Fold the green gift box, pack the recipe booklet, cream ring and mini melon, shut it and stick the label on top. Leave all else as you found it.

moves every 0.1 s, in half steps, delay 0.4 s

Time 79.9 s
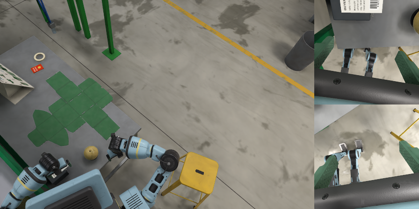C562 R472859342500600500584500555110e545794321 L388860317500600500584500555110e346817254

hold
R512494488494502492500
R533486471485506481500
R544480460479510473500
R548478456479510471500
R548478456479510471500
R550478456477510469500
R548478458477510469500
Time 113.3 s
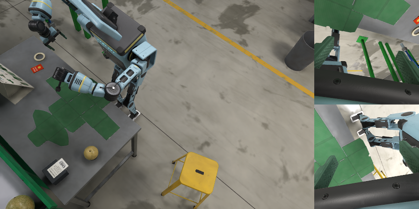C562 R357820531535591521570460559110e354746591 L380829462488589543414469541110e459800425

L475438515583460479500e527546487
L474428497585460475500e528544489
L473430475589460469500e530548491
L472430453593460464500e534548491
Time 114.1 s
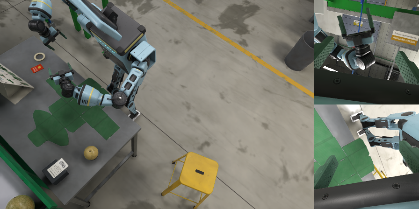C562 R357820531534592521570460559110e355746591 L369805472452508588412502452110e469817419

L481520367608474452500e542546500
L487542365608476452500e542544502
L495566368610478452500e544542504
L505590376610480454500e544540506
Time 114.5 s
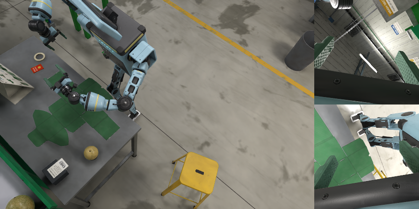C562 R357820531534591521570460559110e355746591 L363797451427470562438567459110e477827418

L514608388608482456500
L524626405608482458500
L531632425604484460500
L538638443602484460500
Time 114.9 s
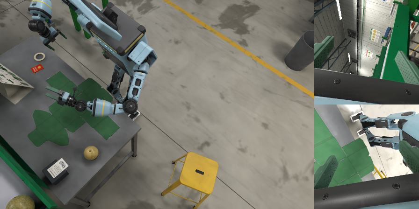C562 R357820531534591521570460559110e355746591 L361808423408467519471593521110e486836418

L546632460596484462500e540524510
L553630478593486466500
L556616490589486469500
L558602494583484473500
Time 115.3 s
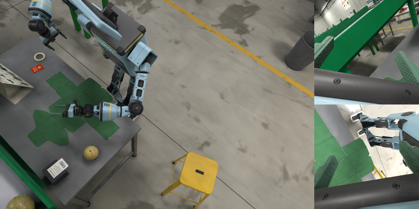C562 R357820531534591521570460559110e355746591 L366835404401495491490557582110e496843420

L558588498579482475500
L556576502575482479500
L554562502567482483500e528512509
L548550504561482484500
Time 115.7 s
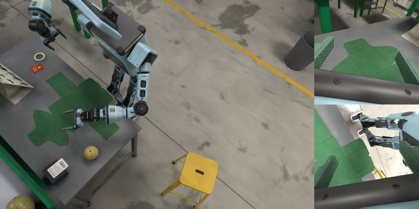C562 R357820531534592521570460559110e355746591 L378862399405529488486494599110e505847422

L544540504555484486500
L538532503548486490500
L532524505540486492500
L526518505532490491500
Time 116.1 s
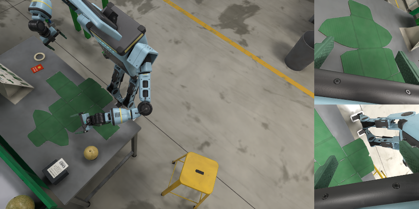C562 R357820531534592521570460559110e355746591 L390877400412547496469448580110e512849423

L520512505524492493500
L514508503518494497500
L508506502510496498500
hold
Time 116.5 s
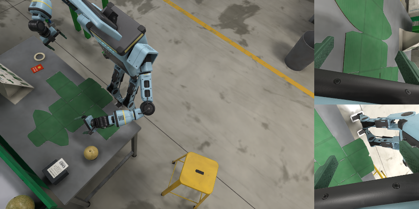C562 R357820531534592521570460559110e355746591 L397883401416553504458429556110e516850424

hold
hold
R492538510486494495460e467542533
R483576517474488489460e450570558
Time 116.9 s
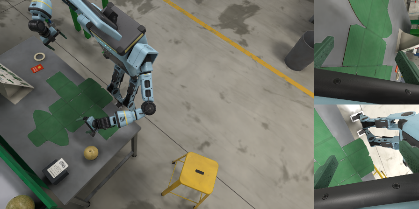C562 R357820531534592521570460559110e355746591 L400885401417556507452423543110e518850425

R477592523468486487460
R477588521468486489460
R481588519468486489465
R483588519468486489500
R489588518468486491500
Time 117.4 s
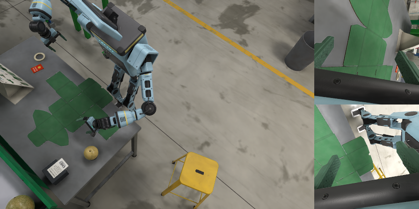C562 R355828533537592514566463566093e349754598 L401886401417556507452424543110e518850425

R501586514468488493500
R518586509466490495500
R530584507464490497500
R534584505464490497500
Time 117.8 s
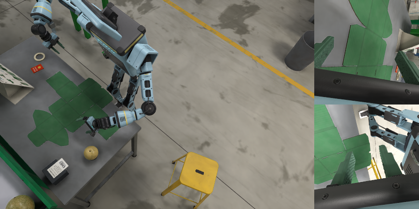C562 R351847537545589496555475580044e342772610 L401885401417556507452424544110e518850424

R534582505466490497500
R532574505470492499500 L500500500
R528564503472494499500
R522552505478494499500
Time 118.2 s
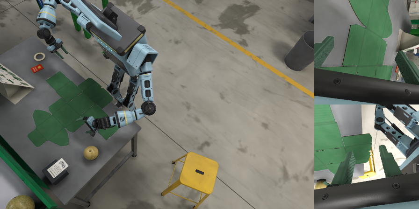C562 R354866540550584478547495588044e341792622 L400885401417556507452424544110e518850424

R512528502
hold
hold
hold
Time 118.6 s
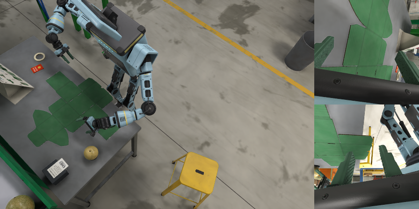C562 R361881540554576462541515590044e348820634 L400885401417556507452424544110e518850424

hold
R500500500500500498500e514530505
Re528560507
R502500500e532570503
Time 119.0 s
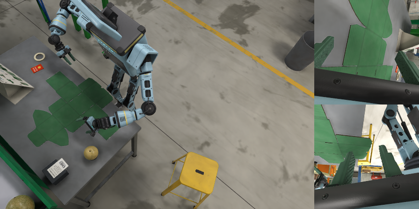C562 R362885541554574460540519590044e350824635 L400885401417556507452424544110e518850424

Re532568499
Re532566495
Re534566491
Re535568485
